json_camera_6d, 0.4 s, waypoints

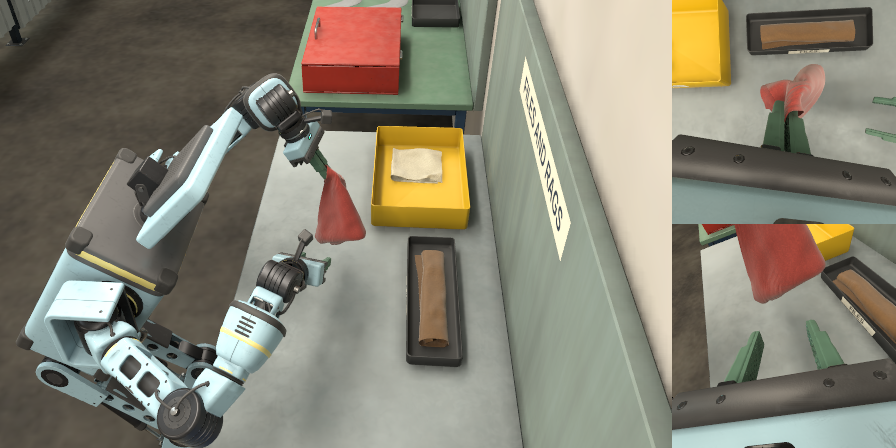R -49 83 1524, 31 -16 94, 94 18 -29, 51. L -24 -123 1576, 52 67 53, -31 73 -61, 3. Base. Camera 1276, -3 -76 -65
{"right": {"position": [-0.049, 0.083, 1.524], "rotation": [0.121, -0.972, -0.202, 0.942, 0.177, -0.286], "gripper": 0.051}, "left": {"position": [-0.024, -0.123, 1.576], "rotation": [0.798, -0.152, -0.583, -0.310, 0.726, -0.614], "gripper": 0.003}, "base": [0.000, 0.000, 0.000]}

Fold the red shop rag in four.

{"right": {"position": [-0.046, 0.071, 1.514], "rotation": [0.084, -0.969, -0.232, 0.949, 0.149, -0.279], "gripper": 0.048}, "left": {"position": [-0.024, -0.121, 1.573], "rotation": [0.856, -0.360, -0.372, -0.063, 0.641, -0.765], "gripper": 0.000}, "base": [0.000, 0.000, 0.000]}
